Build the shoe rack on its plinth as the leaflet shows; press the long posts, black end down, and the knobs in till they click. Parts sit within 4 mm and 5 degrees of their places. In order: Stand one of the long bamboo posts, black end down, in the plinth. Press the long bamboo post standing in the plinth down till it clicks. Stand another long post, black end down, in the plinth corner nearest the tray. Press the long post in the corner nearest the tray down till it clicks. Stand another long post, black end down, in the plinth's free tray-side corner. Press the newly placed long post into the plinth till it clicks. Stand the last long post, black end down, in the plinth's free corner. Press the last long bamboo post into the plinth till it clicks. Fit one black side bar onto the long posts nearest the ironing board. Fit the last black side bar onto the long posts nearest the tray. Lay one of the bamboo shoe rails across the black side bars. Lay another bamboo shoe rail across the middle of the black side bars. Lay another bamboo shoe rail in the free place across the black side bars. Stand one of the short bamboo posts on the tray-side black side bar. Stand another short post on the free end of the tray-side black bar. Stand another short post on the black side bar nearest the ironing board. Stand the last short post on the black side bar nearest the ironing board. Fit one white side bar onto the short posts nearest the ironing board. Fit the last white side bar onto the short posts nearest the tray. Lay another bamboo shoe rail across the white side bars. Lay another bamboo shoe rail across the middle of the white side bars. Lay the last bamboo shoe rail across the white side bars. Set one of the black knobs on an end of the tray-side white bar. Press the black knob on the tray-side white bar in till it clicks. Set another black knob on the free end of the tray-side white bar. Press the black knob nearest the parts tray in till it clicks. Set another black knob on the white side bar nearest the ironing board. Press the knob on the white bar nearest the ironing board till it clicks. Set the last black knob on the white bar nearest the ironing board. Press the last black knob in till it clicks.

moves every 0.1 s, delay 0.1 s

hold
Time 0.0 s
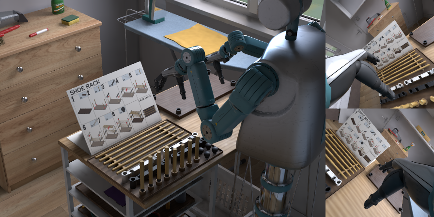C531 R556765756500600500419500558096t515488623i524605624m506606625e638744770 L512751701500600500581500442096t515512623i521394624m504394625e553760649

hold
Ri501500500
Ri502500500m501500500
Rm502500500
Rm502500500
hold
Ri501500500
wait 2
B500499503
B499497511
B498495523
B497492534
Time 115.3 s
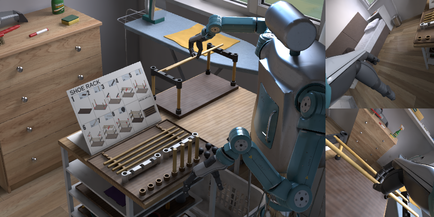C531 R544779842500600500431500572007t515534624i524555625m506556625e633728811 L538778586500600500598500518096t515512623i521394624m504394625e612781581

R500501500
hold
Rt500514496i498492497
hold
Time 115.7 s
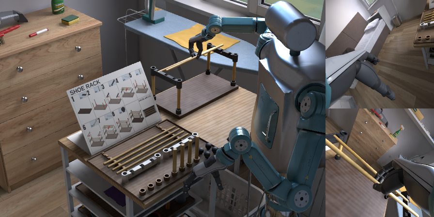C531 R544779842500600501431500572007t514534624i524555625m506556625e633728811 L538778586500600500598500518096t515512623i521394624m504394625e612781581

hold
R498502499498501502500
R497505499496502504500
R499508500
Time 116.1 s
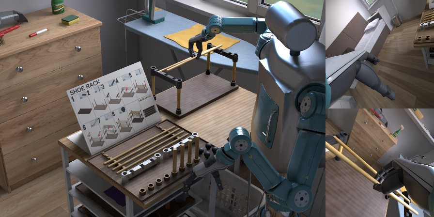C531 R543780842498600499431500573007t513533624i523555625m506556625e633728811 L538778586500600500598500518096t515512623i521394624m504394625e612781581

R500510500498500502500
R501508500
R501504501
hold
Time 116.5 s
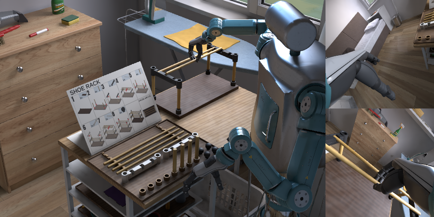C531 R543784842496600496432500573007t513533624i523555625m506556625e634729811 L538778586500600500598500518096t515512623i521394624m504394625e612781581

R500501500
hold
hold
R499494499498502502500
R498489499497504503500e501504499
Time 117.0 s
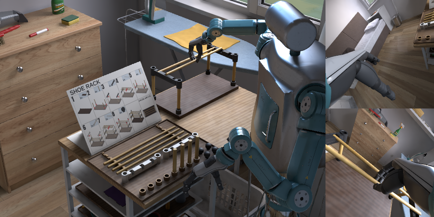C531 R543784842496600496432500573007t513533624i523555625m506556625e634729811 L538778586500600500598500518096t515512623i521394624m504394625e612781581

R499496500498503502500
R500505501499501501500
R501507501499501501500
R501504501
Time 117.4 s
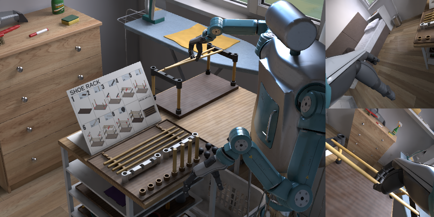C531 R543783842493599493434500576007t513533624i523555625m506556625e634731811 L538778586500600500598500518096t515512623i521394624m504394625e612780581

R501502500
hold
R500500500
Rt502515495
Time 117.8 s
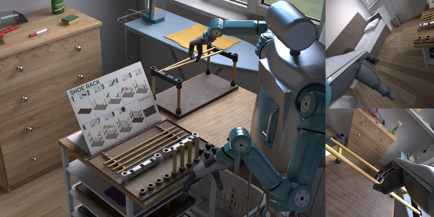C531 R543784842492599493435500576007t513533624i523555625m506556625e635731810 L538778586500600500598500518096t515512623i521394624m504394625e612780581

hold
R501501501501499499500
R502503503502499498500
R501506502502500497500
R500507500503500497500
R500507500
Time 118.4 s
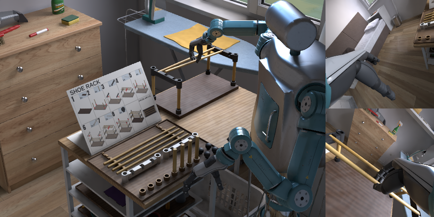C531 R544785843494600495435500576007t514533624i523555625m506556625e634730811 L538778586500600500598500518096t515512623i521394624m504394625e612780581

R500506499501500499500
R499504499501500499500
hold
hold
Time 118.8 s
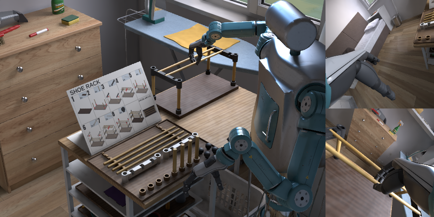C531 R544788843497600498434500576007t514533624i523555625m506556625e633730811 L538778586500600500598500518096t515512623i521394624m504394625e612780581

hold
R500499500t501507498i499496499m500496499
Rt499500500i500499500m500499500
R500499500t500499500i500501500m500501500
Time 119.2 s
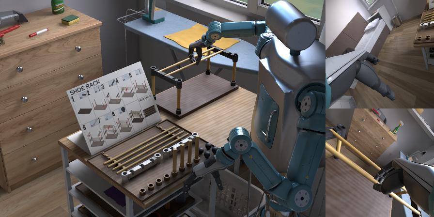C531 R544788843497600498434500575008t514533624i523555625m506556625e633730811 L538778586500600500598500518096t515512623i521394624m504394625e612780581

Rt500499500i500502500m500502500
Rt500499500i500503500m500503500
Rt500498500i500503500m500503500
Rt500497500i500503500m500503500
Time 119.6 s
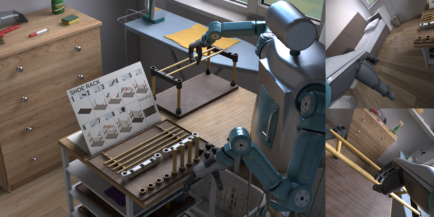C531 R544787843497600498434500575012t513531624i523558625m506559625e633730811 L538778586500600500598500518096t515512623i521394624m504394625e612780581

R500499500t501500500
R500494499t501499500i500505500m500504500
R499488498t501500500
R495483493t501500500
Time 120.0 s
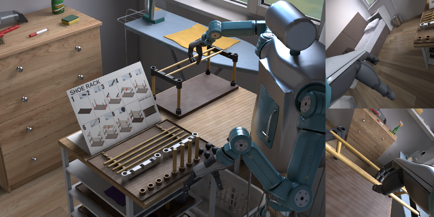C531 R544786842497600498434500575018t514529624i523562625m506563625e633730811 L538778586500600500598500518096t515512623i521394624m504394625e612780581

R490480485
R482481475e486498504
R475484464500499499500e479500505
R471489456
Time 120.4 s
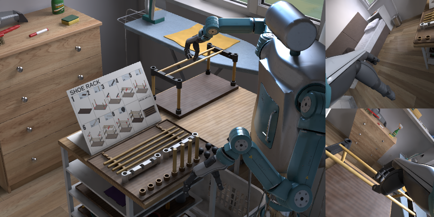C531 R538778834497600498434500575019t515529624i523564625m506564625e630728812 L538778586500600500598500518096t515512623i521394624m504394625e612781581

R468493452
R467497450
R466497449
R467500448500499499500
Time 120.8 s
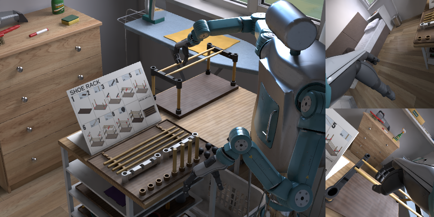C531 R524775813498600498434500575019t515529624i523564625m506564625e615726815 L538778586500600500598500518096t515512623i521394624m504394625e612780581

R469503447
R470509447501499500500
R472515448
R474520449500499500500
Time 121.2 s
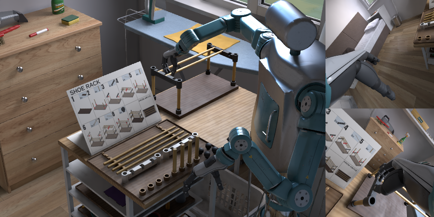C531 R510777790498600499433500574019t515529624i523564625m506564625e592720813 L538778586500600500598500518096t515512623i521394624m504394625e612780581

R476523449
R477526450e449497471
R477527450500499500500e451501466
R477527450e455506462
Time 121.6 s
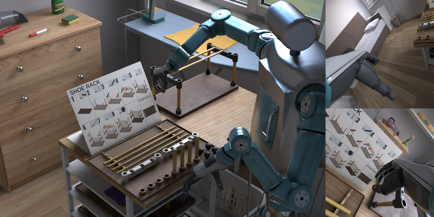C531 R499788768499600499432500574019t515529624i523564625m506564625e569719802 L538778586500600500598500518096t515512623i521394624m504394625e612781581

R479529450500499500500
R479529451500499500500
R478529451
R479530452500499500500
